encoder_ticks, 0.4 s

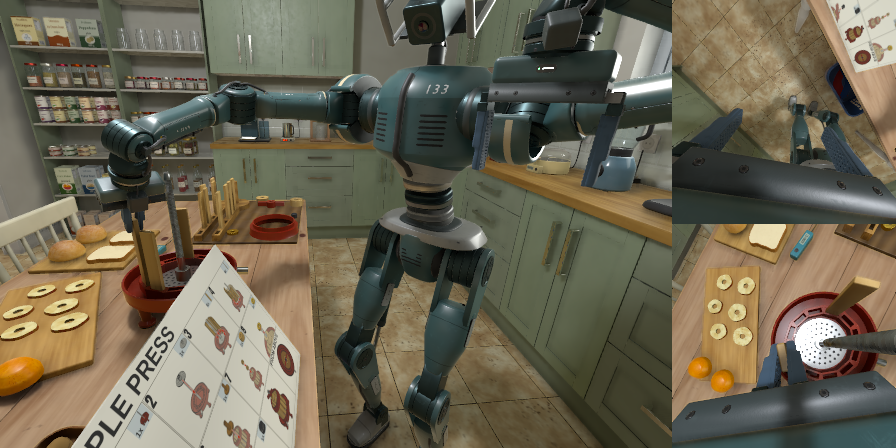R joints 94 28 -110 54 -101 89 -63, 607 -356 232, -1 -45 -89, -100 2 0, 10. L joints 125 73 -96 122 114 -108 52, 329 307 420, 0 0 -100, 0 -100 0, 110. Torso joints 463. Base. Camera 775 411 490, -67 -65 -35, -70 72 2
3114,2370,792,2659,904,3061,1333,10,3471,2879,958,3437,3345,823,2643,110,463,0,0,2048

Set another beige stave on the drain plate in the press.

3102,2368,791,2655,901,3050,1337,0,3471,2879,958,3437,3345,823,2643,110,463,0,0,2048
